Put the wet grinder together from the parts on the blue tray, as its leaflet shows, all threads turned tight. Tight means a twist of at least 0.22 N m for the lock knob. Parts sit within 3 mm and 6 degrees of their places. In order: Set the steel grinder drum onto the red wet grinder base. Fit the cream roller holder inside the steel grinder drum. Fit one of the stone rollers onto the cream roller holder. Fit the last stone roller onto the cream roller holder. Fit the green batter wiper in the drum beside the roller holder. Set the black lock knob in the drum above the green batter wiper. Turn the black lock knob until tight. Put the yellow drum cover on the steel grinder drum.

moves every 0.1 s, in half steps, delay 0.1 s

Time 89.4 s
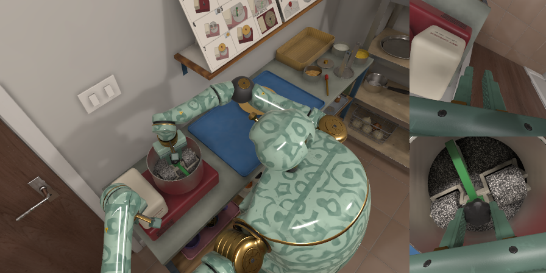C552 R448724391500600500411500454036e513667424 L424702321483598511448500415016e442674248

R500500498498624500500
R500500498498624502500
R500500498498624502500
R500500498498624502500
R500500498498622502500
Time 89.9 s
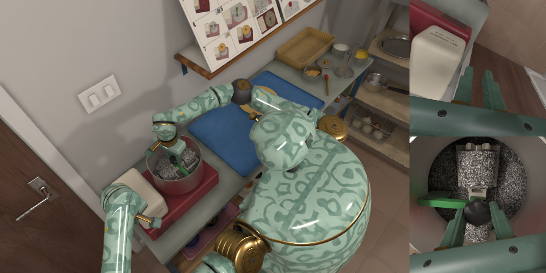C552 R448724391501600500420500561036e513669424 L424702321483598511448500415016e442674248

R498500498498622502500
R498500498498622504500e499520508
R498500500500622504500
R498500500500624504500
R498500500500624504500
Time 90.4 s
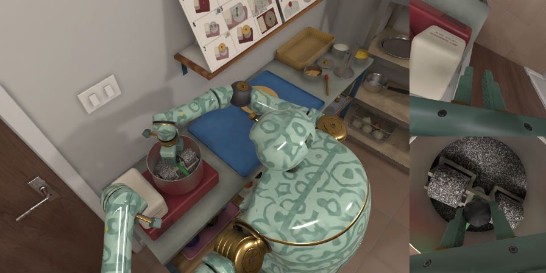C552 R448724391501600500519500598036e512672425 L424702321483598511448500415016e442674248

R498500500500622502500
R498500500500624502500e500522504
R498500500500622502500
R500500502500624502500
R500500502500622502500
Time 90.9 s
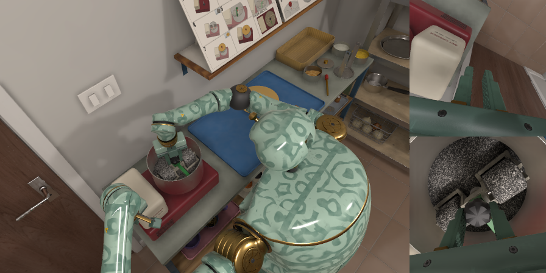C552 R448724391501600499597499525036e511677425 L424702321483598511448500415016e442673248

R500500502502622502500
R500502502502624502500
R500502502502624502500e496528498
R500502502502616502500
R502502502502574502500
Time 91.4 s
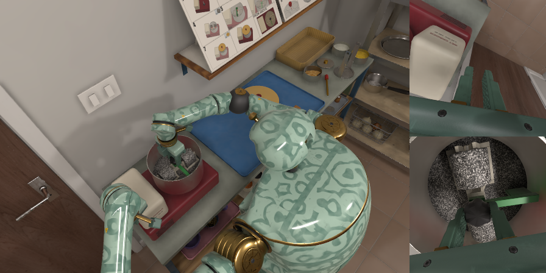C552 R448724391500600499565499424036e511682425 L424702321483598511448500414016e442674248

R502502500502528502500
hold
hold
R502498500500500500500
hold
hold
hold
R502498500500500500500
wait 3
R502498500500490500514
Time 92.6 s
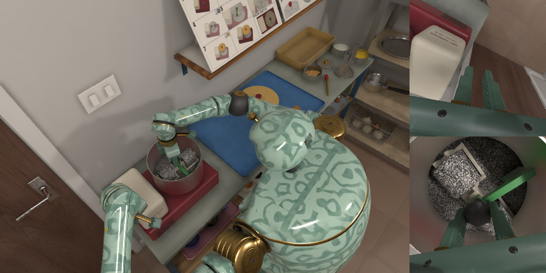C552 R448724391500600499536499407036e510684425 L424702321483598511448500415016e442674248

R502500500502448502500
R502500500502404502500
R502500500502382500500
R500500502502376500500
R500500500500378500500
